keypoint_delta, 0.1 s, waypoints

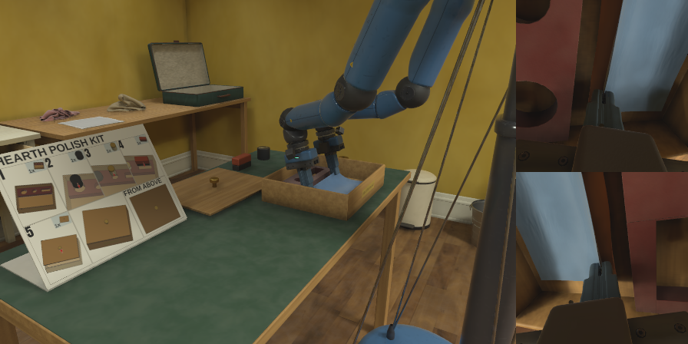R 273 440 1374, 24 96 -16, -80 29 52, 2. L 158 440 1196, 24 96 -16, 81 -29 -52, 2. Base. Camera 1245, 0 31 95, 100 1 0

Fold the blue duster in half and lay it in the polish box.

R502499499515494490480506513 L502499499515495490479506512 B500500500
